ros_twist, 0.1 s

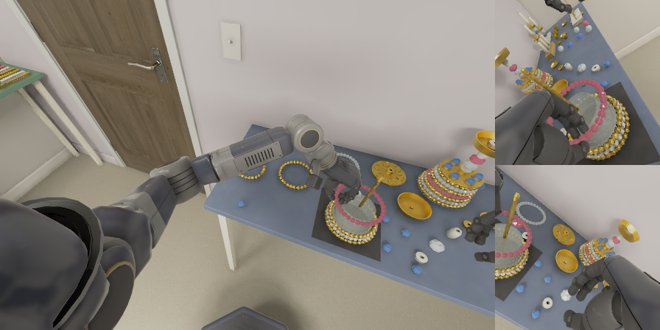R 402 -330 214, 0 0 -100, 100 0 0, 19, tips 15 30 125, 24 64 125, 7 64 125, -10 40 66, -21 39 60. L 490 -87 118, 1 -8 -100, -17 98 -8, 7, tips 15 -35 124, 24 -57 126, 7 -58 125, -11 -42 56, -22 -42 51. Base. Camera 106 26 630, 60 23 -76, 36 -93 0

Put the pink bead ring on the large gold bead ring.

right_twist: {linear: {x: 0.000, y: 0.000, z: 0.000}, angular: {x: 0.00, y: 0.00, z: 0.00}}
right_gripper: {position: 0.019}
right_thumb: {thumb_x: 0.000, thumb_y: 0.000, thumb_z: 0.000}
right_index: {index_x: 0.000, index_y: 0.000, index_z: 0.000}
right_middle: {middle_x: 0.000, middle_y: 0.000, middle_z: 0.000}
right_ring: {ring_x: 0.000, ring_y: 0.000, ring_z: 0.000}
right_little: {little_x: 0.000, little_y: 0.000, little_z: 0.000}
left_twist: {linear: {x: 0.000, y: 0.000, z: 0.000}, angular: {x: 0.00, y: 0.00, z: 0.00}}
left_gripper: {position: 0.000}
left_thumb: {thumb_x: 0.000, thumb_y: 0.000, thumb_z: 0.000}
left_index: {index_x: 0.000, index_y: 0.000, index_z: 0.000}
left_middle: {middle_x: 0.000, middle_y: 0.000, middle_z: 0.000}
left_ring: {ring_x: 0.000, ring_y: 0.000, ring_z: 0.000}
left_little: {little_x: 0.000, little_y: 0.000, little_z: 0.000}
cmd_vel: {linear: {x: 0.000, y: 0.000}, angular: {z: 0.00}}
